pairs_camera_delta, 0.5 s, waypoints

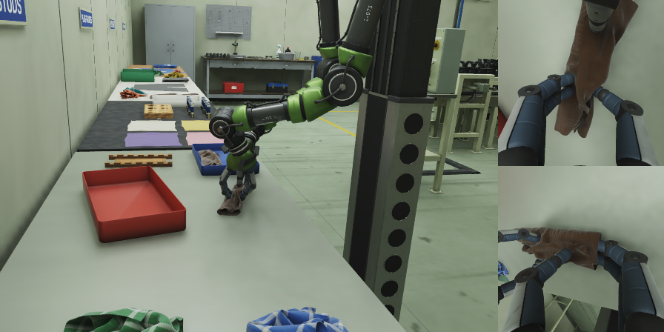R -27 58 1442, -13 97 -22, 15 24 96, 30, tips 0 -24 145, 12 23 147, -12 23 147. L -42 85 1342, -18 88 45, 98 17 5, 21, tips 0 20 146, 12 -18 146, -12 -18 147. Base. Camera 1316, 4 -96 -29

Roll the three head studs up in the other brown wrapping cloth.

R: position x=+3 y=-4 z=+14 rotation rx=-0.1 ry=-0.1 rz=+0.0 grip=-2 thumb thumb_x=+0 thumb_y=+0 thumb_z=+0 index index_x=+0 index_y=-3 index_z=+0 middle middle_x=+0 middle_y=-2 middle_z=-1 | L: position x=+0 y=+1 z=+0 rotation rx=+0.1 ry=+0.0 rz=+0.0 grip=-1 thumb thumb_x=+0 thumb_y=+0 thumb_z=+0 index index_x=+0 index_y=+0 index_z=+0 middle middle_x=+0 middle_y=+1 middle_z=+0 | base forward=+0 left=+0 turn_left=+0.0
